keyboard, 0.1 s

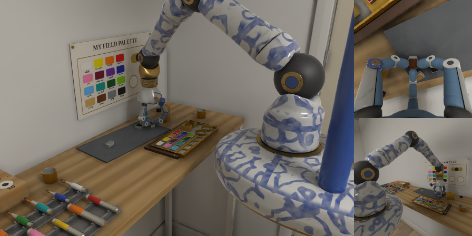R -95 461 1088, 0 100 0, -100 0 -3, 18, tips 0 -18 133, 16 9 132, -12 7 132. Base. Camera 474, 0 37 93, 100 -1 0

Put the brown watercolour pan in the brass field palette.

> d1 r6 x16 thumb 0 1 0 index -1 0 0 middle 1 -1 0
